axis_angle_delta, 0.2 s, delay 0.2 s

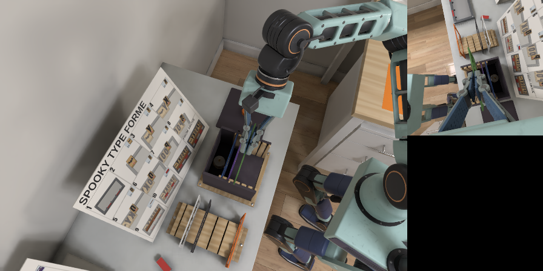R 407 143 259, -11 42 -90, 97 24 0, 2. Base. Camera 343 408 892, 24 -32 -91, -82 -58 -1

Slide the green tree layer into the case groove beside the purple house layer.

position: 0.6 -1.4 -1.6; rotation: -1.00 -0.05 0.04 0.6; gripper: 0.0
base: 0.0 0.0 0.0
